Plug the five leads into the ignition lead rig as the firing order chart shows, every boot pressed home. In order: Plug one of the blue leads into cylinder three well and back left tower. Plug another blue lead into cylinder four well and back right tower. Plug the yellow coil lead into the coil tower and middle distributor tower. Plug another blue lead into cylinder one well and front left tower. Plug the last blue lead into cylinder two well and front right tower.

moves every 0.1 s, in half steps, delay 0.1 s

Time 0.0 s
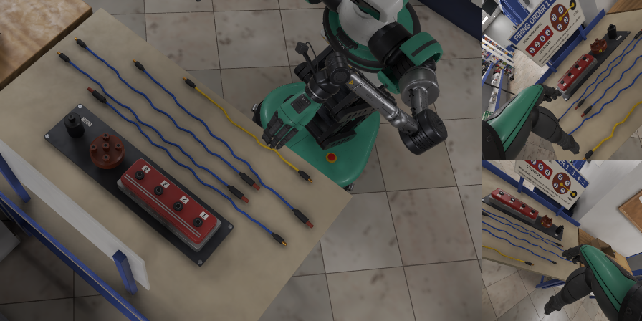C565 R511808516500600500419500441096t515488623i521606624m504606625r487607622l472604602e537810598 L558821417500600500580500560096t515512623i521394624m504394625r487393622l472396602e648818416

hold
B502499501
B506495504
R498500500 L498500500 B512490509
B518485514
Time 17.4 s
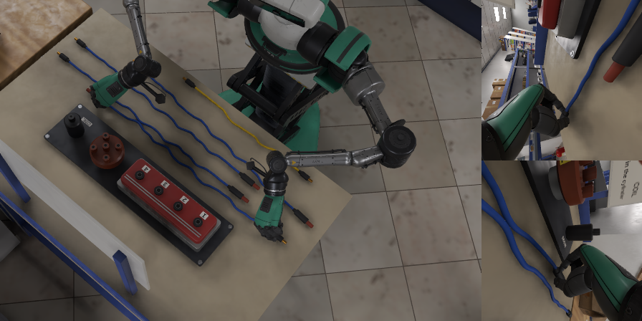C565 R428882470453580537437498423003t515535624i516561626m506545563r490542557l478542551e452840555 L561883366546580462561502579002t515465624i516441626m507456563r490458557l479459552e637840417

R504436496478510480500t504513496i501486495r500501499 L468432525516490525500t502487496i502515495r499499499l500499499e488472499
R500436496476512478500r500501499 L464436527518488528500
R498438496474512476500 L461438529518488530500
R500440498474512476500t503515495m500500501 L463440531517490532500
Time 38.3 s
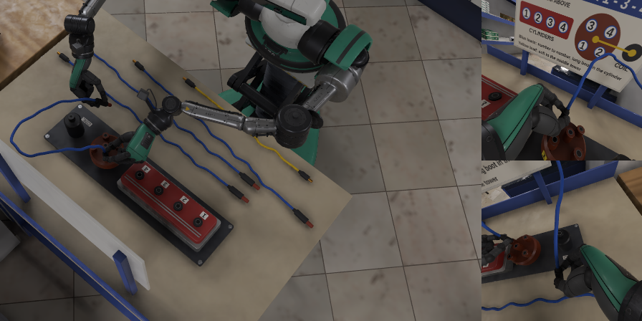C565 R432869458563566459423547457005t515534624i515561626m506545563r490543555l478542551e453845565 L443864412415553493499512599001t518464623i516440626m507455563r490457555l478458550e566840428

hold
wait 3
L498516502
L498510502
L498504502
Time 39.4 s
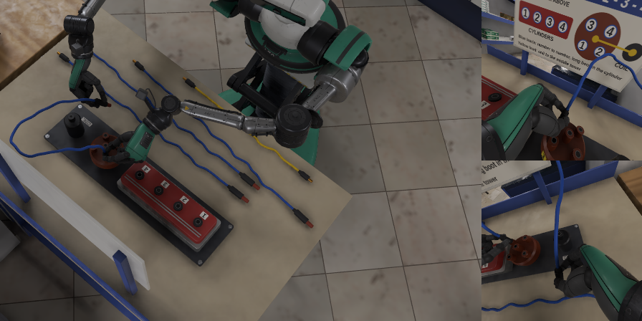C565 R431869458563566459423547457005t515534624i515561626m506545563r490543555l478542551e452845565 L443863412416554493499511599002t515464623i516440626m507455563r490457555l478458550e566839428

L500496502t503479492i504525490
Lt503487496i503516494m500500499
Lt503485495i502519493
Lt503481493i502522491
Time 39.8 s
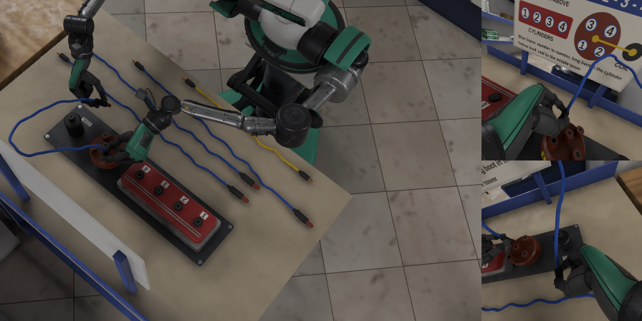C565 R431869458563566459423547457005t515534624i515561626m506545563r490543555l478542551e453844565 L443863412416554494500511599003t515465624i515440626m507455562r490457555l478458550e566839428

Lt504478491i504524490
Lt505475490i505527488m500500501
Lt505472488i506529486
Lt506471487i506531485
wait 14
Lt505479492i504522491
Lt501494498i501507498
Lt500501500i500499500
Lt500501500i500499500
Lt500502500i500499500
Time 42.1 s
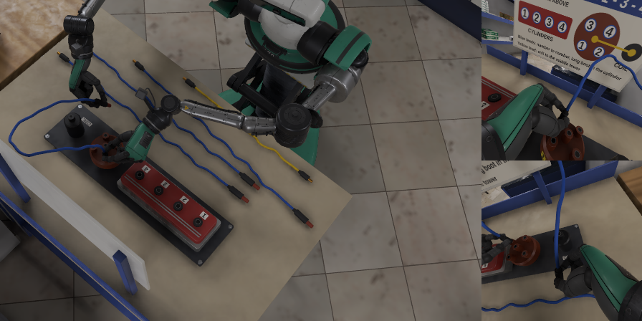C565 R431869458563566459423547457005t515534624i515561626m506545563r490543555l478542551e453844565 L443863412416554494500511599006t515466624i515437626m507455563r490457555l478458550e566839428

Lt501502500i500499500
Lt501506500i500495499m500500502r500501502l500501501
Lt500507500i500494498m500502504r500501504l500501503
Li500496499m500501507r500502507l501502506
Lm499501506r500500505l500501504
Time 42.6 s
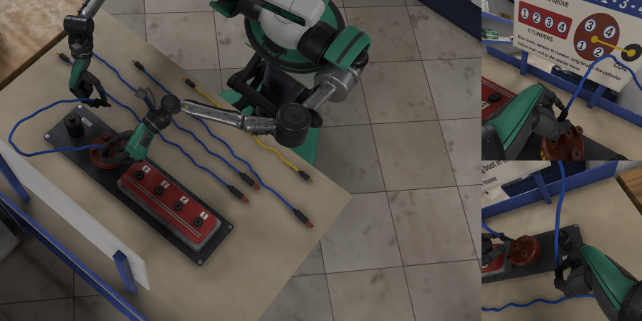C565 R431869458563566459423547457005t515534624i515561626m506545563r490543555l478542551e453844565 L443863412416554494500511599014t515473624i515432625m507456567r490458560l478460554e566839428

R502492500 L508496499m499500506r500500502l500500502
R504472496500502502500 L530482499i500501500m500501503r500500502l500500502
R509452491 L553470494m500500502
R522450474502508504500 L567470486502504500500m500500502r500500502
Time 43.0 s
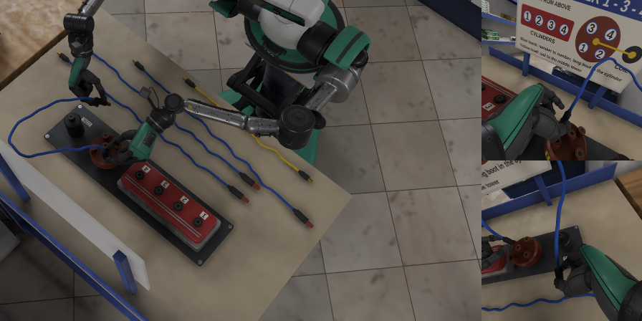C565 R432864457562566458422546458005t515534624i515561626m506545563r490543555l478542551e452843564 L448860412416554494500511599015t515474624i515432625m506457573r490459563l478460557e571837424

R534458457505514508500t501516495i503481493 L570478474502508498500r500500502l501500502e572486460
R547470440507518511500t502519493i504478491 L571490462502510498500e584488461
R556474428507522511500t502522492i504476490 L572496452502510496500r500501501e585494465
R561478423507524513500t502525490i505473488 L575498448504512496500r500501501l500501501e589500469
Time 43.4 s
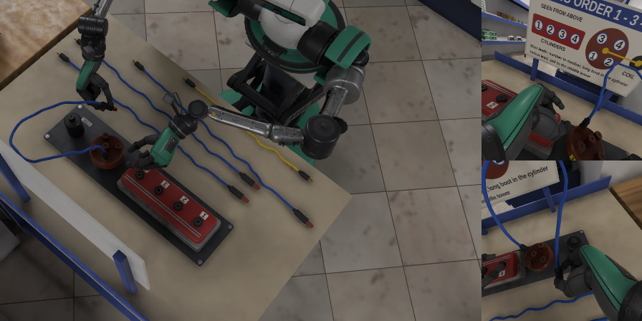C565 R441857445552572454415543470004t515534624i520561626m506545563r490543555l478542551e452839555 L464857405417556500506509599015t515474624i515432625m506457574r490459565l479460559e588835416

R561478423507524515500t503528489i502471486 L574498450504512496500e590502475
R563476423505524512500t507528488i498470485 L574498450504512496500e586500483
R563478423507524513500t510529488i503470485 L572500450504512496500e583500489
R561478421507524513500t510530487i505471486 L572500450502512496500e581498495
